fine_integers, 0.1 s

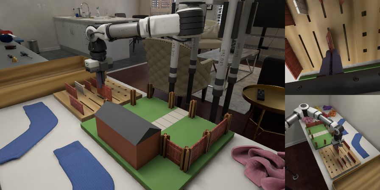R 700 -165 90, 0 0 -100, -100 8 0, 3. Base. Camera 1141 483 406, -67 -60 -43, -67 74 0
70033,-16496,8958,-21251,23117,-34,277,0,0,0

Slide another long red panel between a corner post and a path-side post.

69372,-13918,13158,-21239,23119,-24,0,-1,0,1
